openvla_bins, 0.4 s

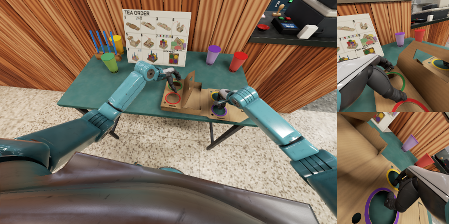R 287 -47 645, 1 50 86, 15 -85 50, 11, tips 17 29 106, 17 65 108, 6 44 65. L 49 -155 629, 54 53 66, -25 84 -47, 79, tips 15 0 124, 21 -93 125, 4 -95 125. Base. Camera 533, 0 -51 -86

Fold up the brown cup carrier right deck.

108 101 89 122 161 109 0 128 128 128 128 128 128 128 129 126 128 128 128 128 128 128 215 128 128 128 128 128 128 128 128 128 128 128 128
